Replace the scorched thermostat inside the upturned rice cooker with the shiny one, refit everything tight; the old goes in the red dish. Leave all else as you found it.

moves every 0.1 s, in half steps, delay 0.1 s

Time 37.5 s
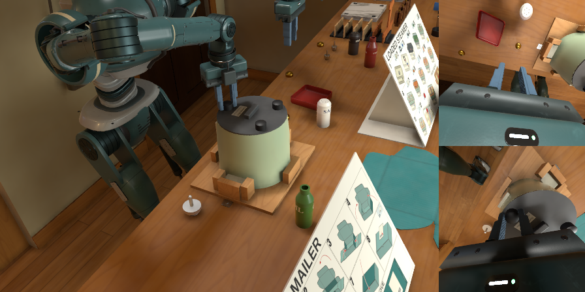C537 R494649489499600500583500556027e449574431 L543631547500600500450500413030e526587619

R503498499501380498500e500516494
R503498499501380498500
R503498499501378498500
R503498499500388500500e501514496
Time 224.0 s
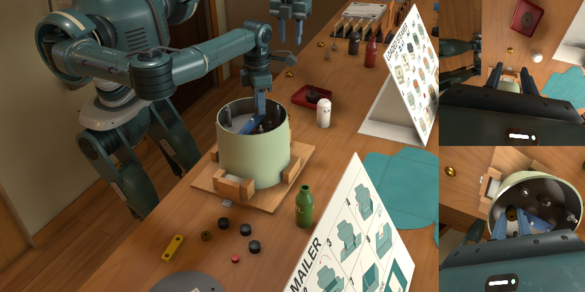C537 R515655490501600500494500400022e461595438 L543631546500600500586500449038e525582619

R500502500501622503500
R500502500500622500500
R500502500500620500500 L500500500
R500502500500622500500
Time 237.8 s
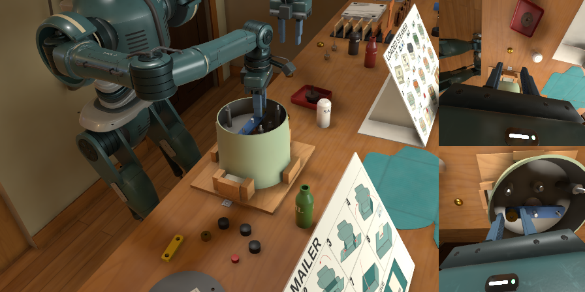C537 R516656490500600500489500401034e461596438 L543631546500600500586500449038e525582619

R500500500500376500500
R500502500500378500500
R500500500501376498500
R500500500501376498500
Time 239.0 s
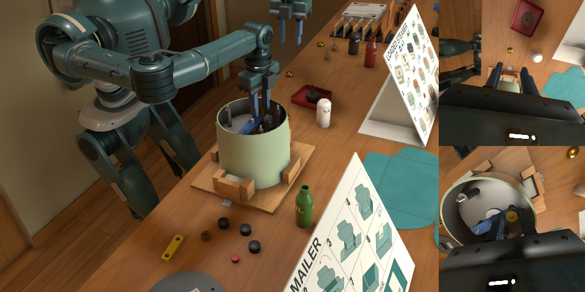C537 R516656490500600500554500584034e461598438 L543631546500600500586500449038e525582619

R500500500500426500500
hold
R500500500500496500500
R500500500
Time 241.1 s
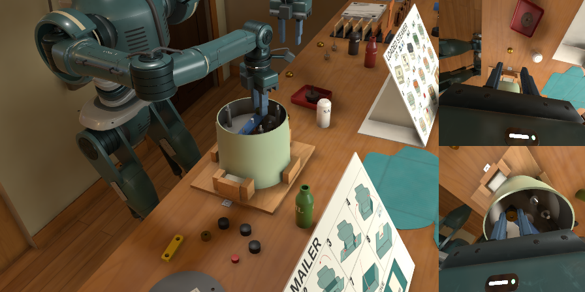C537 R515656490500600500531500405023e461596438 L543631546500600500586500449038e525581619

R500500500500590500500
R500500500500564500500
R500500500500550500500e498490499
R500500500500548500500
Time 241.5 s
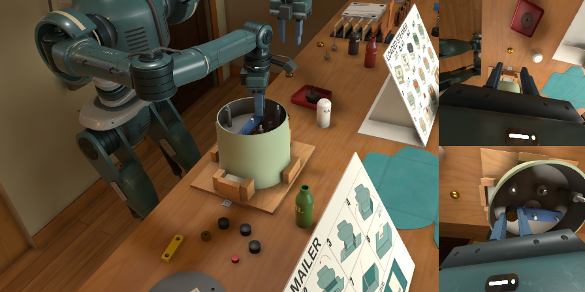C537 R515656490500600500472500404023e461596438 L543631546500600500586500449038e525582619

R500500500500548500500
R500500500500548500500
R500500500500548500500
R500500500500548500500
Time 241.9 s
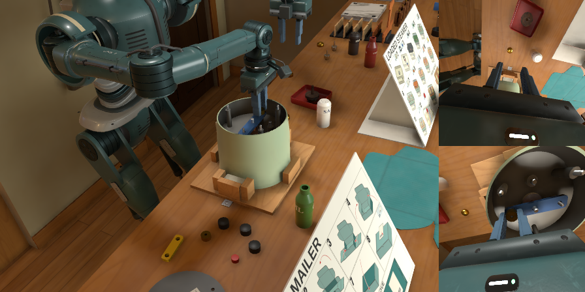C537 R515656490500600500441500419023e461595438 L543631546500600500586500449038e524582619

R500500500500548500500
R500500500500548500500
R500500500500548500500
R500500500500548500500
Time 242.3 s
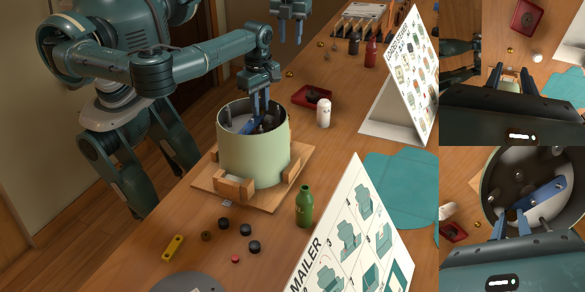C537 R516656490500600500417500445022e461595438 L543631546500600500586500449038e525582619

R500500500500548500500
R500500500500548500500
R500500500500494500500
hold
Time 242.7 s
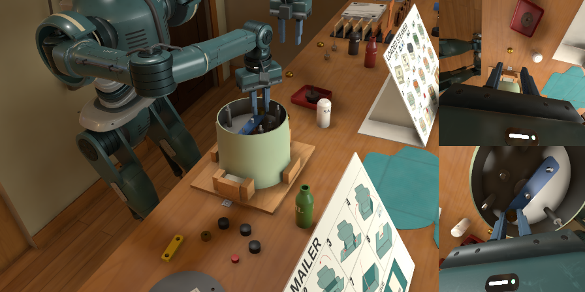C537 R516656490500600500404500472022e461595438 L543631546500600500586500449038e525582619

hold
hold
hold
R500500500500498500512
hold
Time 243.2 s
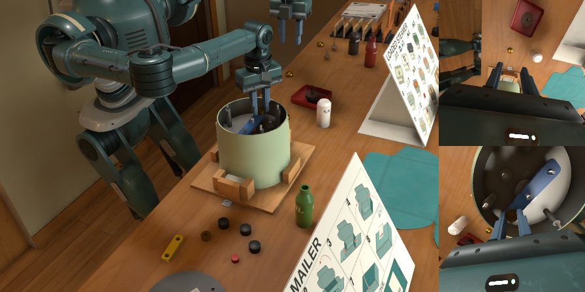C537 R516656490500600500408500462025e461595438 L543631546500600500586500449038e525582619

hold
R500500500500498500500
R500496500
R500474500
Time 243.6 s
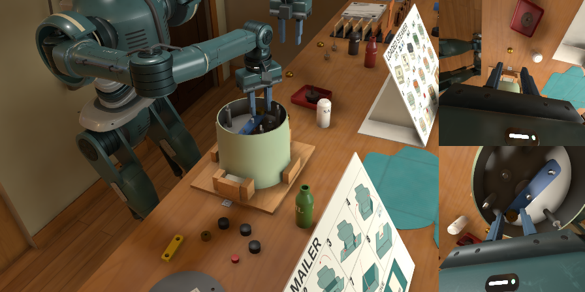C537 R516656490500600500408500461034e461595438 L543631546500600500586500449038e525582619

R498448499500498500500
R492442487500490500500
R483452469500482500500
R467462434500466500500
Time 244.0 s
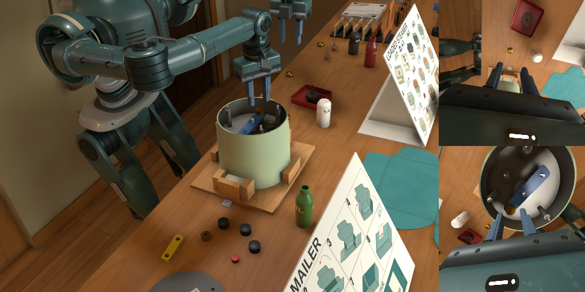C537 R514645487500600500411500455034e458590436 L543631546500600500586500449038e525582619

R451468408500452500500
R442476388500444500500
R439484385500440500500
R439498385500440500500
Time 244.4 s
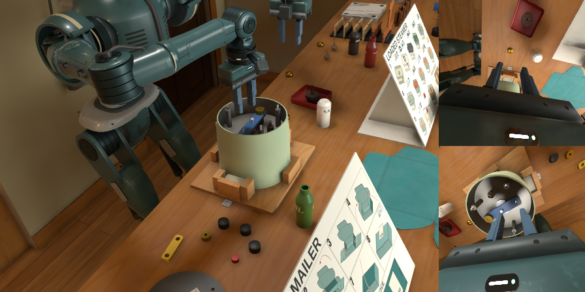C537 R504640469500600500430500429034e446589425 L543631546500600500586500449038e524582619

R438508382500440500500
R440524383499440502500
R442538388497440501500e408518467
R446556396498440499500
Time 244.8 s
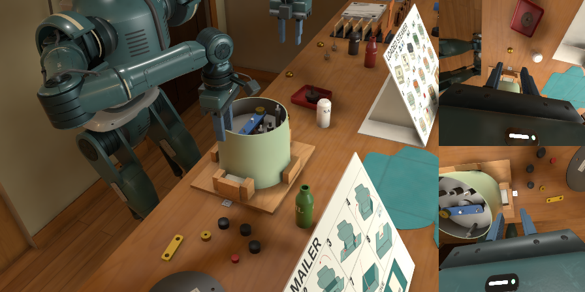C537 R490644441500600500472500404034e421593411 L543631546500600500586500449038e524583619

R450570403500438500500
R456590416500438500500
R464604431498440499500
R475616449498440499500
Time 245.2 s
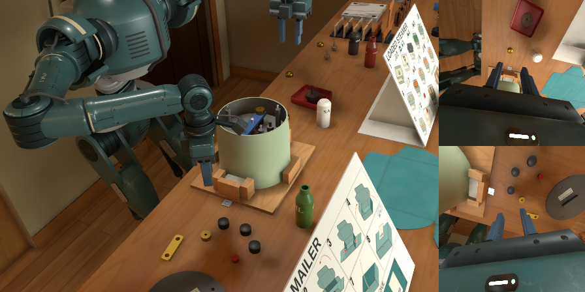C537 R480662423500600500516500401034e406601408 L543631546500600500586500449038e524583619

R481622462498442499500e491534501
R489610477500448500500e501528503
R494594487500456500500e511526504
R499566496498470499500
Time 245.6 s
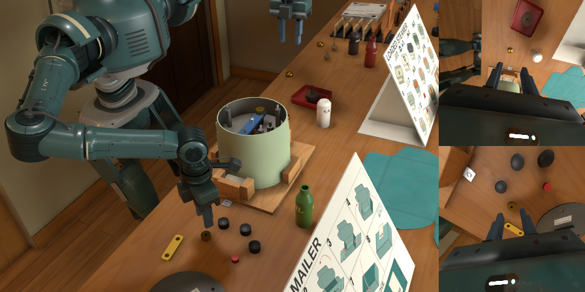C537 R477686418500600501551501414034e406608409 L543631546500600500586500449038e525582619

R501538498498482499500
R500516500
R502504501500498500500
hold
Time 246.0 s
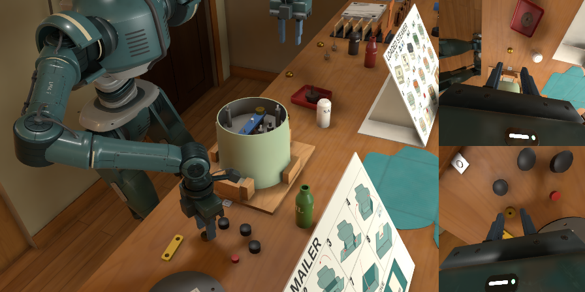C537 R477691417500600500558500419034e407610409 L543631546500600500586500449038e525582619

hold
hold
R495510503
R492520504501500498500
R494524504
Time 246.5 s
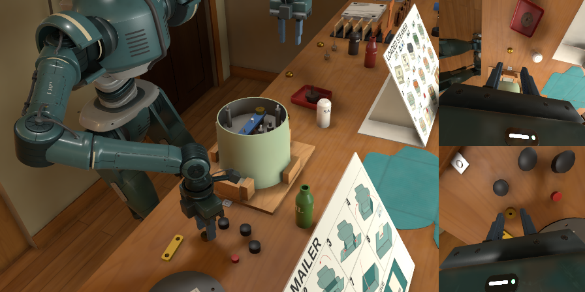C537 R477693418500600500558500419034e407610409 L543631546500600500586500449038e525582619

R499518502
R500510500
hold
hold
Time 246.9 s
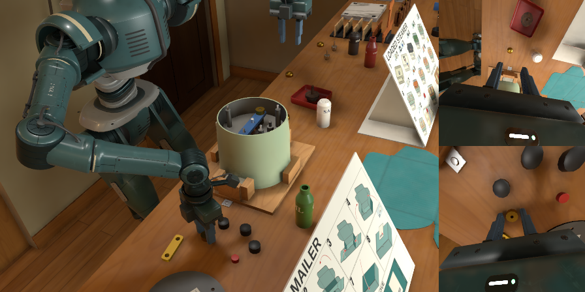C537 R476695418501600500558500419034e407611409 L543631546500600500586500449038e525582619

hold
R500500500500500500466
hold
hold
hold
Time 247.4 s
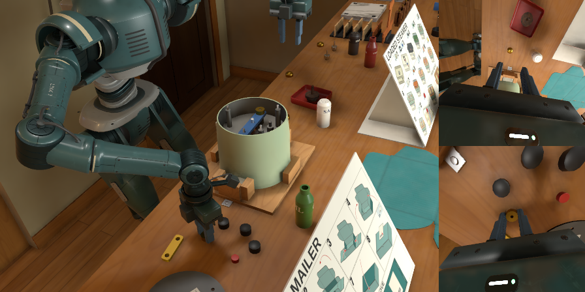C537 R476696418501600500558500419024e407611409 L543631546500600500586500449038e525582619

R500496500500496500500
R502470501500482500500
R503438503500462500500
R505408510500432500500
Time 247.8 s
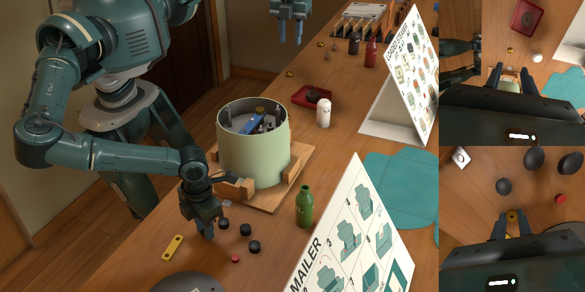C537 R477689418501600500569499428024e406609409 L543631546500600500586500449038e525582619

R508394520500406500500
R516392533500392500500
R523396546497390501500e523458499
R529402558497388501500
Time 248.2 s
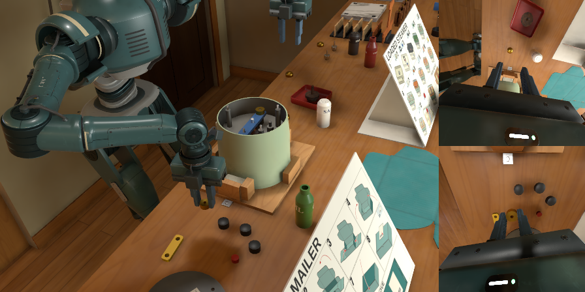C537 R479670423501600501598499482023e405603408 L543631546500600500586500449038e525582619

R535412566500388500500
R540422577500388500500
R542430582500390500500
R546440589500390500500
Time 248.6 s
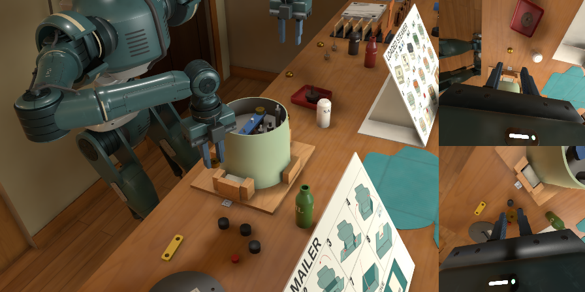C537 R488650440501600500575500567023e418595410 L543631546500600500586500449038e525582619

R549452592500390500500e583472530
R551464595500390500500
R549472594500394500500
R540486581500414500500
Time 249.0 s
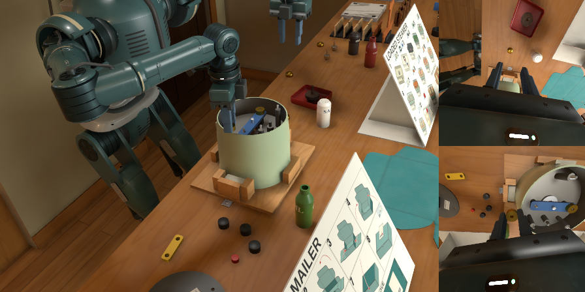C537 R498641460500600500505500600023e436591418 L543631546500600500586500449038e524582619

R532500561500434500500
R520510536501456498500
R510514520501472498500
hold
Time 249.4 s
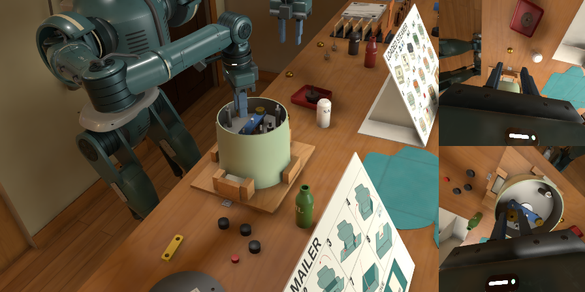C537 R503643469500600500469500595023e444592422 L543631546500600500586500449038e525582619

R502502501500496500500
hold
R500500500
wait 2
R503526499500488500500
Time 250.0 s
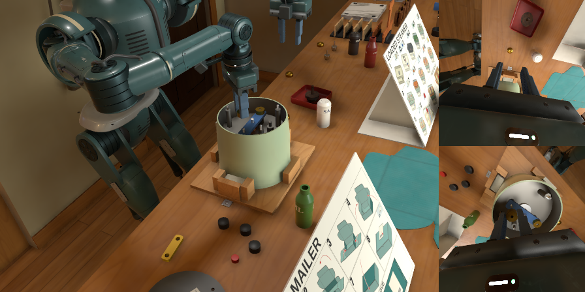C537 R503643469500600500467500594023e444592422 L543631546500600500586500449038e524582619

R503550499500478500500
R502552501500482500500
R500538500
R500526500
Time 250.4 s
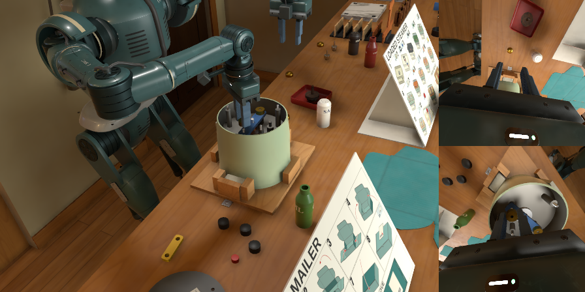C537 R504651469500600500457500590023e444596422 L543631546500600500586500449038e524582619

R501520498
R500512500
hold
hold
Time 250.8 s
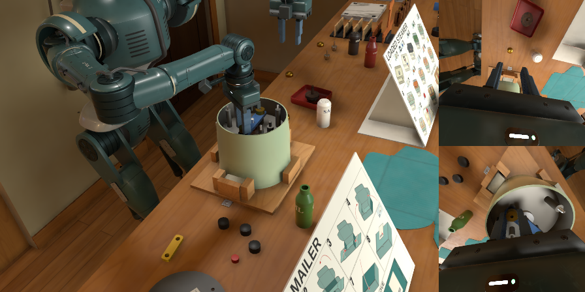C537 R504655469500600500457500590023e444598422 L543631546500600500586500449038e524582619

R500502500500548500500
R500502500500596500500e500494500
R500502500500620500500
R500502500500622500500
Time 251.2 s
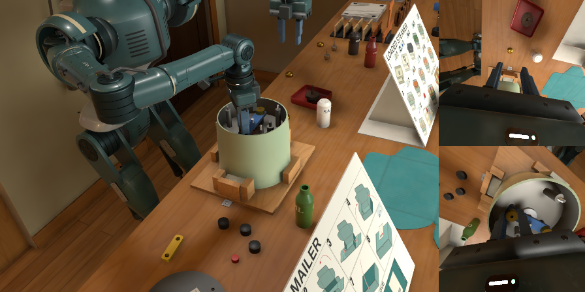C537 R504655469500600500499500600023e444597422 L543631546500600500586500449038e525582619

R500502500502620501500
R500502500502622501500
R500502500502620501500
R500502500500620500500e500496500
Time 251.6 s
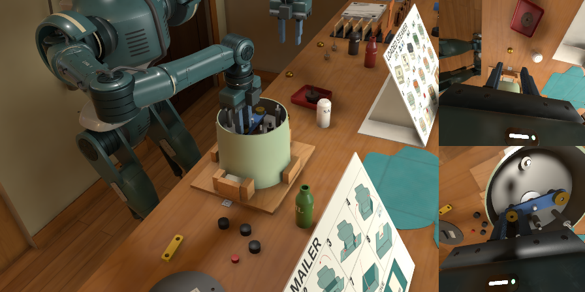C537 R504655470500600500576500564023e444597422 L543631546500600500586500449038e525582619

R500502500500622500500
R500502500502620501500
R500502500502622501500
R500502500500620500500e498492499
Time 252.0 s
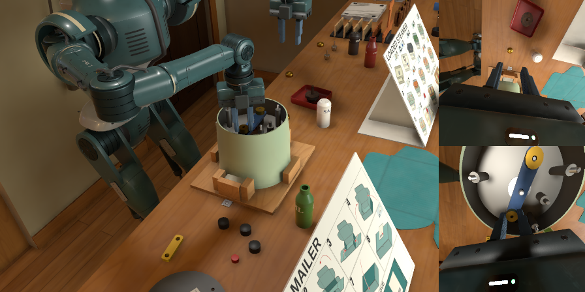C537 R504655470500600500600500493023e444597422 L543631546500600500586500449038e525582619

R500502500500620500500
R500502500502620501500
R500502500502622501500
R500502500502622501500
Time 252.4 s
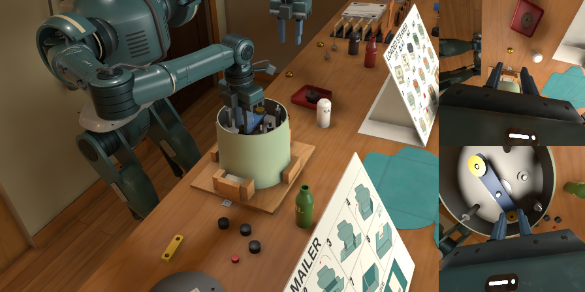C537 R504655469501600500549500413023e444596422 L543631546500600500586500449038e524583619

R500502500502622501500
R498502499502620501500
R498502499502620501500
R498502499502622501500
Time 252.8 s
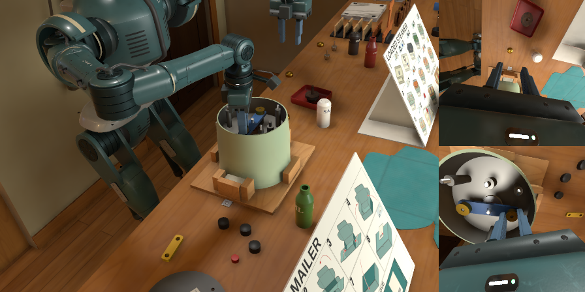C537 R504655469501600500465500406023e444596422 L543631546500600500586500449038e524583619

R498502499502624501500
R498502499502622501500e500494500
R500502500502622501500
R500502500502622501500
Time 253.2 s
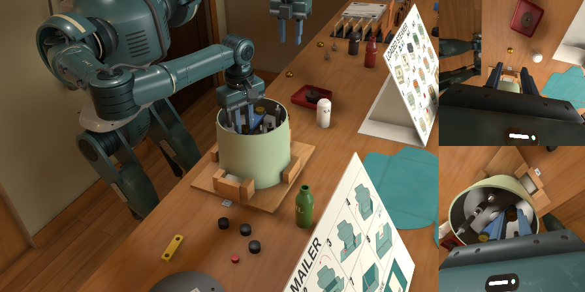C537 R504655469500600500405500469023e444595422 L543631546500600500586500449038e525582619

R500502500502620501500
R500502500502612501500
R500502500500574500500
hold
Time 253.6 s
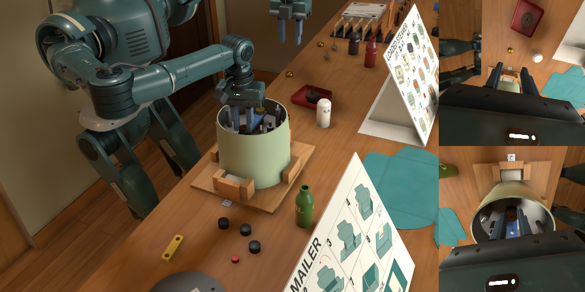C537 R504655469501600500409500541023e444595422 L543631546500600500586500449038e525582619

hold
hold
R500502500500496500511
R500500500500484500500
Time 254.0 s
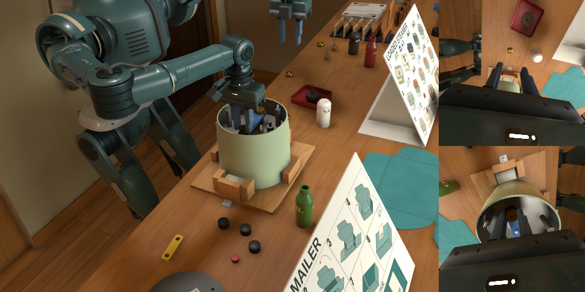C537 R504655469501600500415501552025e444596422 L543631546500600500586500449038e525582619

R500500500500444500500
R500498500500402500500e503496503
R500500500500382500500
R500498500498378499500
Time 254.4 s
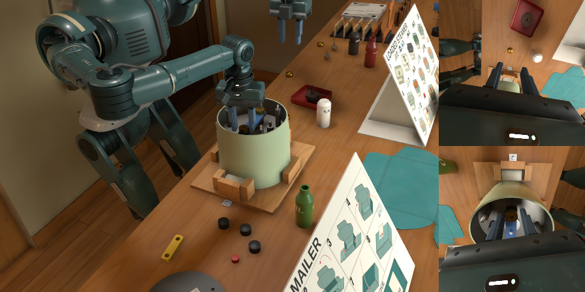C537 R504655469500600500400500506034e444595422 L543631546500600500586500449038e524583619

R500498500498378499500
R500500500500378500500
R500502500500376500500
R500500500500378500500e500496500
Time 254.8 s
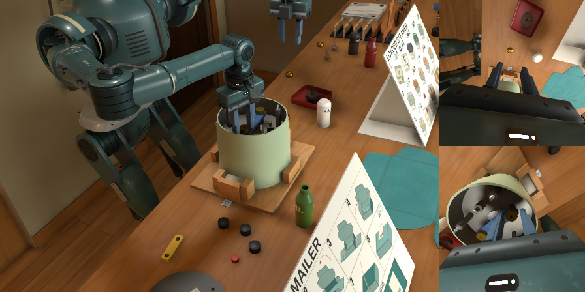C537 R504655469500600500433500426034e444597422 L543631546500600500586500449038e524583619

R500500500498378499500
R502500501499378497500
R500502500500378500500
R500500500500378500500
